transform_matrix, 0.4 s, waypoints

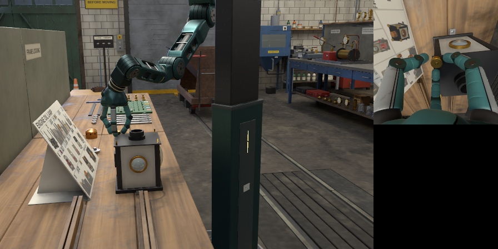R 25 540 184, 0 -1 -100, -96 -29 0, 33, tips 0 -25 153, 22 13 153, -21 12 153. Base. Camera -1068 1307 517, 67 -70 -23, -72 -69 -1
matrix: 0.290 -0.957 -0.003 0.025 -0.957 -0.290 -0.008 0.540 0.006 0.005 -1.000 0.184; gripper: 0.033; thumb: 0.000 -0.025 0.153; index: 0.022 0.013 0.153; middle: -0.021 0.012 0.153
base: 0.000 0.000 0.000

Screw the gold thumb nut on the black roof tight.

matrix: 0.859 -0.513 -0.001 0.025 -0.513 -0.859 -0.002 0.538 0.000 0.003 -1.000 0.184; gripper: 0.032; thumb: 0.000 -0.024 0.152; index: 0.020 0.012 0.153
